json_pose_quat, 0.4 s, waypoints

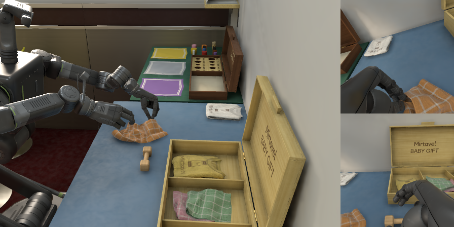R 531 -160 976, 30 58 -76, 95 -29 15, 47, tips 15 16 124, 23 78 125, 6 78 125, -10 40 66, -22 39 60. L 597 81 860, 13 -23 -96, -92 -39 -3, 0, tips 13 -39 125, 24 -49 125, 7 -51 126, -10 -43 56, -22 -42 51. Base. Camera 796 -1199 1561, -8 88 -47, 100 8 -1
{"right": {"position": [0.531, -0.160, 0.976], "rotation": [0.145, -0.739, -0.578, -0.315], "gripper": 0.047, "thumb": [0.015, 0.016, 0.124], "index": [0.023, 0.078, 0.125], "middle": [0.006, 0.078, 0.125], "ring": [-0.010, 0.040, 0.066], "little": [-0.022, 0.039, 0.060]}, "left": {"position": [0.597, 0.081, 0.860], "rotation": [0.061, 0.825, -0.549, 0.119], "gripper": 0.000, "thumb": [0.013, -0.039, 0.125], "index": [0.024, -0.049, 0.125], "middle": [0.007, -0.051, 0.126], "ring": [-0.010, -0.043, 0.056], "little": [-0.022, -0.042, 0.051]}, "base": [0.000, 0.000, 0.000]}

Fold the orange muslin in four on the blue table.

{"right": {"position": [0.530, -0.157, 0.977], "rotation": [0.151, -0.744, -0.565, -0.322], "index": [0.024, 0.077, 0.125], "ring": [-0.010, 0.040, 0.065], "little": [-0.021, 0.039, 0.060]}, "left": {"position": [0.598, 0.081, 0.892], "rotation": [0.050, 0.820, -0.560, 0.108], "thumb": [0.017, -0.056, 0.119], "index": [0.021, -0.042, 0.122], "middle": [0.006, -0.043, 0.122], "little": [-0.021, -0.042, 0.051]}}
